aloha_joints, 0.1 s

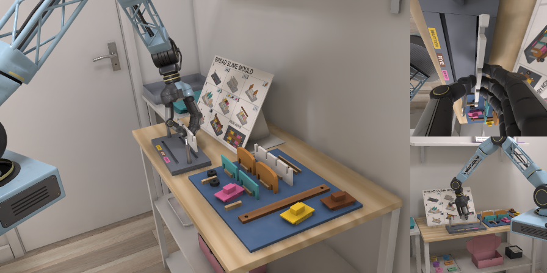R joints 12 45 21 99 -39 52 66, 724 -29 90, -9 -26 -96, 84 -54 7, 2, tips 0 -15 175, 30 11 178, 0 10 178, -30 10 178. Torso joints 495. Camera -215 -858 633, 71 57 -42, 58 -81 -11
[0.202, 0.782, 0.366, 1.730, -0.674, 0.904, 1.144, 0.01, 0.000, -0.015, 0.175, 0.030, 0.011, 0.178, 0.000, 0.010, 0.178, -0.030, 0.010, 0.178, 0.495]

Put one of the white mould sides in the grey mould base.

[0.201, 0.786, 0.364, 1.729, -0.676, 0.903, 1.145, 0.00, 0.000, 0.010, 0.163, 0.030, -0.003, 0.172, 0.000, -0.002, 0.172, -0.030, -0.003, 0.172, 0.495]
